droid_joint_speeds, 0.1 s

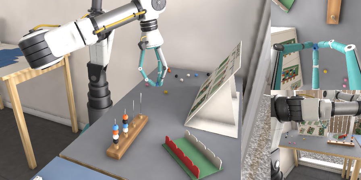R joints 105 96 -74 124 -82 99 75, 379 -384 959, 17 3 -98, -70 71 -10, 13, tips 0 -14 199, 11 6 199, -11 6 198. Torso joints 238. Base. Camera 421 -1143 1283, -15 89 -43, 99 16 0

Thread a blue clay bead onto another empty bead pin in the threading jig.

[0.10, 0.59, 0.03, -0.15, 0.01, 0.14, -1.02, 1.00, 0.000, 0.000, 0.000, 0.000, 0.000, 0.000, 0.000, 0.000, 0.000, 0.002, 0.000, 0.000, 0.00]
